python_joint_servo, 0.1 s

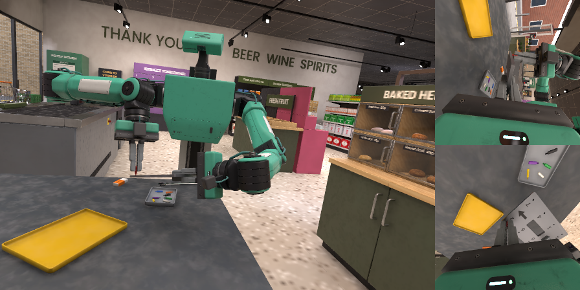R joints 90 37 -88 99 -104 77 -142, 663 -129 137, 33 12 -94, -43 90 -4, 4. L joints 64 7 -42 44 -64 98 -8, 692 -12 133, -46 -85 -25, -32 -11 94, 6. Torso joints 565. Camera 1326 49 343, -98 5 -18, 3 99 11
right.servo_j([1.572, 0.638, -1.543, 1.734, -1.815, 1.341, -2.471])
right.gripper.move(0.004)
left.servo_j([1.111, 0.130, -0.726, 0.763, -1.117, 1.714, -0.147])
left.gripper.move(0.006)
torso.move(0.565)

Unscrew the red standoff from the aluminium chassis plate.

right.servo_j([1.584, 0.640, -1.561, 1.732, -1.801, 1.328, -2.770])
right.gripper.move(0.000)
left.servo_j([1.110, 0.128, -0.725, 0.759, -1.114, 1.717, -0.149])
left.gripper.move(0.000)
